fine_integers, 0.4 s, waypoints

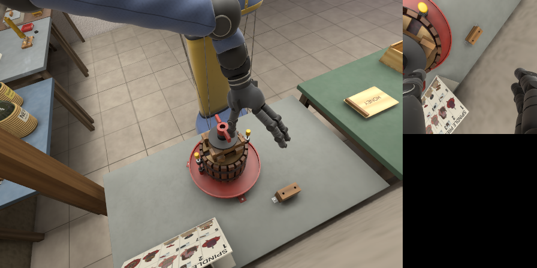R 755 -324 1114, 46 5 -89, 78 46 43, 152, tips 0 -91 177, 15 90 178, -15 91 178. Base. Camera 994 -583 1631, -54 18 -82, 47 87 -11
75480,-32385,111369,14017,23447,4039,15230,0,-9139,17711,1517,9027,17812,-1517,9065,17829,0,0,0

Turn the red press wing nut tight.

72156,-38545,111369,14000,23619,3881,15230,0,-9071,17757,1517,8970,17774,-1517,8979,17839,19,2,0
